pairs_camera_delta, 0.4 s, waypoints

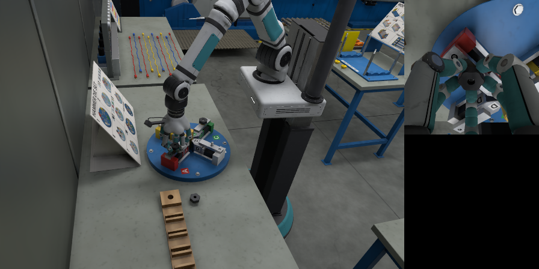R -104 43 1106, -8 78 62, 62 -45 64, 32, tips 0 -24 146, 23 -7 146, 14 19 146, -14 19 146, -23 -8 146. Base. Camera 835, 8 -78 -62

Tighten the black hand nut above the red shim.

position x=+0 y=-2 z=-2 rotation rx=+0.1 ry=+0.0 rz=+0.0 grip=-14 thumb thumb_x=+0 thumb_y=+2 thumb_z=-1 index index_x=-3 index_y=+1 index_z=-1 middle middle_x=-3 middle_y=-3 middle_z=-1 ring ring_x=+2 ring_y=-3 ring_z=-1 little little_x=+4 little_y=+1 little_z=-1 | base forward=+0 left=+0 turn_left=+0.0
